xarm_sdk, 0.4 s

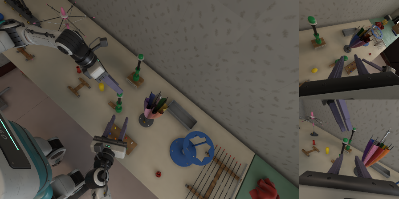R 440 -82 211, 76 53 -37, 62 -77 15, 48. L 499 22 289, 35 -50 -79, -20 -87 46, 42. Base. Camera 302 -236 935, 39 19 -90, 75 -63 19
right.set_servo_cartesian([440.2, -82.4, 210.7, 158.0, -66.4, 58.9])
right.set_gripper_position(316)
left.set_servo_cartesian([498.8, 22.2, 289.3, 149.9, -24.1, 0.2])
left.set_gripper_position(278)
base.move(0.0, 0.0, 0.0)

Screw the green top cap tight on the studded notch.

right.set_servo_cartesian([458.6, -39.5, 202.2, 144.6, -82.1, 69.5])
left.set_servo_cartesian([497.7, 29.9, 297.1, 144.9, 5.3, 16.2])
